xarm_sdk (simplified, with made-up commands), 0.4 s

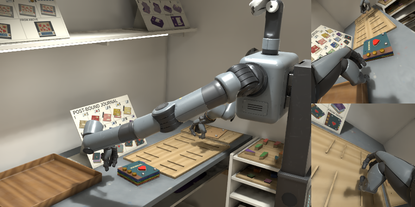R 457 -264 77, 4 0 -100, 88 -47 4, 11, tips 17 27 107, 26 65 109, 6 44 74, -13 40 66. L 606 310 88, -1 0 -100, -18 98 0, 29, tips 17 -24 124, 26 -70 125, 6 -70 124, -13 -40 67. Base. Camera -353 1505 806, 50 -82 -27, -85 -53 3
right.set_servo_cartesian([457.0, -263.8, 76.8, 177.7, -0.9, 62.1])
right.set_gripper_position(101)
right.move_thumb(17.1, 26.7, 107.5)
right.move_index(25.6, 65.4, 108.6)
right.move_middle(5.6, 44.0, 74.5)
right.move_ring(-13.1, 40.5, 66.3)
left.set_servo_cartesian([606.2, 309.6, 87.9, 179.9, -0.4, -169.5])
left.set_gripper_position(261)
left.move_thumb(16.5, -23.9, 123.6)
left.move_index(25.6, -69.7, 124.8)
left.move_middle(5.6, -70.0, 124.5)
left.move_ring(-13.1, -40.3, 66.9)
base.move(0.0, 0.0, 0.0)

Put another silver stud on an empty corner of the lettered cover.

right.set_servo_cartesian([451.5, -366.1, 76.3, 177.8, -0.9, 58.0])
right.move_thumb(17.1, 26.8, 107.6)
right.move_index(25.4, 66.0, 108.9)
right.move_middle(5.6, 44.2, 74.0)
right.move_ring(-13.3, 40.7, 65.8)
left.set_servo_cartesian([606.3, 309.6, 87.9, 179.8, -0.3, -169.5])
left.move_thumb(16.6, -24.0, 123.7)
left.move_index(26.1, -70.3, 124.8)
left.move_middle(5.6, -70.3, 125.1)
left.move_ring(-13.3, -40.0, 66.3)
base.move(0.1, 0.0, 0.0)
